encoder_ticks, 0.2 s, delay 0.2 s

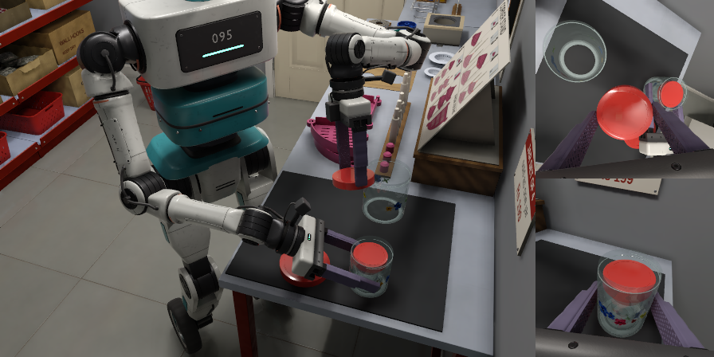R joints 24 5 -32 80 -131 38 -35, 595 81 44, 56 72 -41, 79 -61 0, 78. L joints 70 40 -62 120 -111 101 143, 450 137 181, 29 -7 -95, 90 -31 30, 88. Torso joints 381. Base. Camera 1070 -412 814, -69 38 -62, 51 86 -4
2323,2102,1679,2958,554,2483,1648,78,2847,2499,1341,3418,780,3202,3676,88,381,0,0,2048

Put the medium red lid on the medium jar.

2322,2102,1678,2956,557,2481,1644,68,2889,2308,1334,3051,751,3205,3801,79,382,0,0,2048
